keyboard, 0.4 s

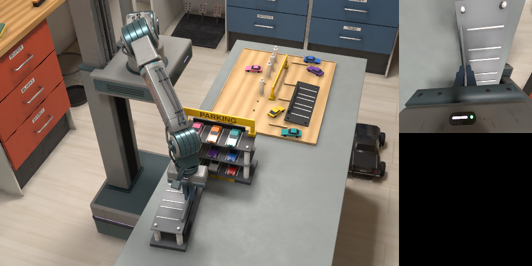R -76 1119 945, 0 100 0, -98 0 22, 4. Base. Camera 2041, -3 67 74, 100 4 0

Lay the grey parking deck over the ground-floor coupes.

> f1 w1 z12
